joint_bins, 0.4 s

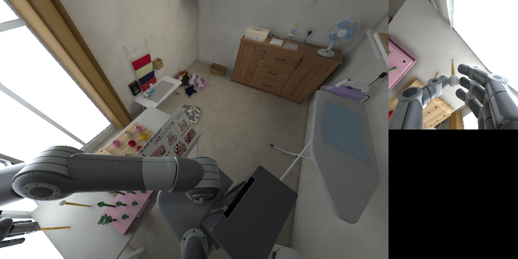R joints -48 60 24 52 -46 85 -16, 449 624 1019, 0 0 -100, 52 85 1, 22, tips 0 -22 176, 30 18 177, 0 23 178, -30 17 177. Torso joints 838. Base. Camera -8 107 1696, 40 -40 -82, -70 -71 0

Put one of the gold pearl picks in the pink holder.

147 84 140 186 134 115 151 12 128 127 128 128 128 128 128 128 128 128 128 128 127 128 128 128
